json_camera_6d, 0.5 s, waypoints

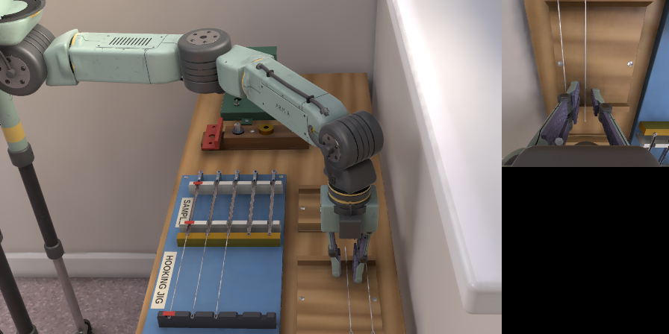R 156 160 1070, 6 81 59, -100 1 9, 20. Camera 785, -6 -81 -59
{"arm": {"position": [0.156, 0.160, 1.070], "rotation": [-0.071, 0.591, -0.804, -0.995, 0.010, 0.095], "gripper": 0.020}}

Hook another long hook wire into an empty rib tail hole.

{"arm": {"position": [0.156, 0.161, 1.071], "rotation": [-0.079, 0.591, -0.803, -0.995, 0.005, 0.101], "gripper": 0.000}}
